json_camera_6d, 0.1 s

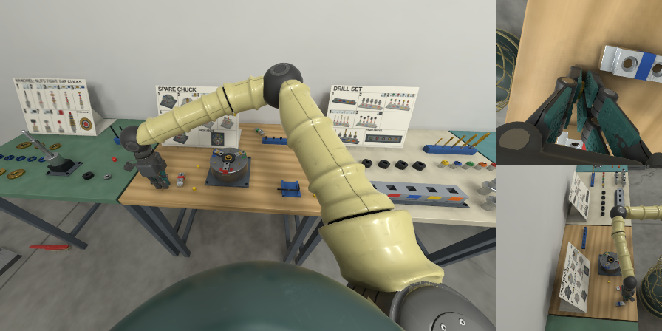R -363 78 699, 0 70 71, -2 -71 70, 7. Base. Head -15 45. Camera 1426, 0 -71 -71
{"arm": {"position": [-0.363, 0.078, 0.699], "rotation": [-1.000, 0.010, -0.014, -0.016, -0.709, 0.705], "gripper": 0.007}, "base": [0.000, 0.000, 0.000], "head": [-0.261, 0.785]}

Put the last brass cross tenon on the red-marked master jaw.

{"arm": {"position": [-0.363, 0.075, 0.696], "rotation": [-1.000, 0.009, -0.016, -0.017, -0.711, 0.703], "gripper": 0.000}, "base": [0.000, 0.000, 0.000], "head": [-0.259, 0.784]}
